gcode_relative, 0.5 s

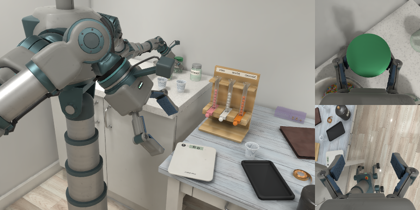R 350 -366 422, 62 15 -77, -13 -95 -28, 96. L 280 900 153, 64 33 -69, 46 -89 0, 64. Base. Camera 395 -822 698, -13 89 -43, 99 16 4

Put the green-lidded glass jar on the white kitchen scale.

T2 G91 G1 X0.1 Y0.0 Z-0.4 A0.0 B0.0 C0.0 S54.1
